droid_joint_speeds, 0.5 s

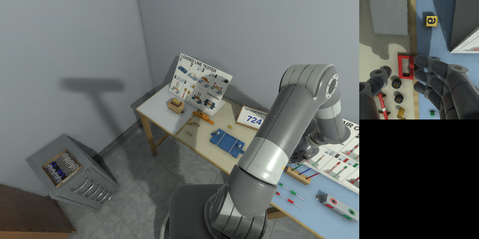R joints 32 52 -38 100 34 57 23, 359 -461 43, 7 8 -99, -69 -71 -10, 47, tips 0 -70 176, 30 0 171, 0 0 171, -30 0 170. Torso joints 786. Base. Camera 15 155 846, 61 -2 -79, -3 -100 0

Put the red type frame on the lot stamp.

[0.03, 0.09, 0.06, -0.02, 0.09, -0.08, -0.01, 0.69, 0.000, 0.000, 0.000, 0.000, 0.000, 0.000, 0.000, 0.000, 0.000, 0.000, 0.000, 0.000, 0.000, 0.000, 0.000, 0.000]
